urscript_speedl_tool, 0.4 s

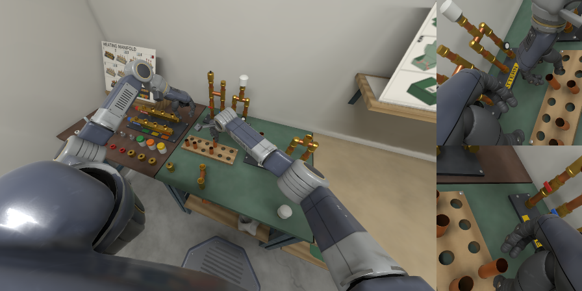R -16 552 505, 0 100 0, -27 0 96, 31, tips 15 24 124, 24 70 125, 7 70 125, -10 40 66, -22 39 60. L -147 421 517, 0 100 0, -89 0 -45, 31, tips 15 -24 124, 24 -70 125, 6 -70 125, -10 -41 66, -21 -39 59. Base. Head 22 51. Camera 1446, 0 78 63, 100 0 0

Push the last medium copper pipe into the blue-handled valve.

speedl(in_tool([0.000, 0.001, 0.043, 0.00, 0.00, 0.00]), a=5) # right
rq_move(172) # right
set_thumb([0.000, 0.000, 0.000]) # right
set_index([0.000, 0.000, 0.000]) # right
set_middle([0.000, 0.000, 0.000]) # right
set_ring([0.000, 0.000, 0.000]) # right
set_little([0.000, 0.000, 0.000]) # right
speedl(in_tool([0.000, 0.000, 0.000, 0.00, 0.00, 0.00]), a=5) # left
rq_move(173) # left
set_thumb([0.000, 0.000, 0.000]) # left
set_index([0.000, 0.000, 0.000]) # left
set_middle([0.000, 0.000, 0.000]) # left
set_ring([0.000, 0.000, 0.000]) # left
set_little([0.000, 0.000, 0.000]) # left
set_base([0.000, 0.000, 0.000])
set_head([0.00, 0.00])
